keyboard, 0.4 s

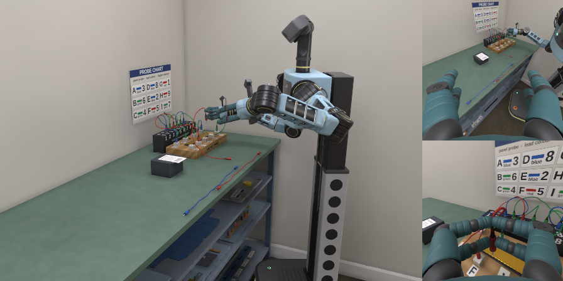R -44 477 2140, -99 8 -10, -10 3 99, 0, tips 19 -6 108, 19 6 108, -19 10 107, -19 -10 108. L 91 293 1297, -31 40 86, 94 0 33, 112, tips 19 66 131, 19 -66 131, -19 -66 131, -19 66 131. Base. Camera 685, 0 28 96, 100 0 0

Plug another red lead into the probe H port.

R> d21 f48 w71 i2 e14 j1
